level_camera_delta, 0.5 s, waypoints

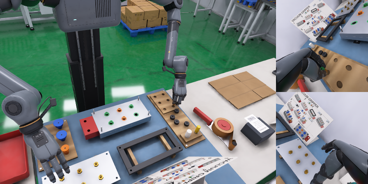R -224 628 312, 1 100 0, 67 0 -75, 96, tips 17 -13 122, 29 106 123, 6 107 125, -18 107 121. L 280 758 757, 0 100 0, -9 0 100, 7, tips 17 -35 123, 24 -58 125, 6 -59 124, -13 -40 59. Base. Camera 821, 6 68 73, 100 -9 0

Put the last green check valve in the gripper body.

R500500500t500500500i500500500m500500500r500500500 L412429455500500500493t502482494i499509496m500508496r500498497 B500500500
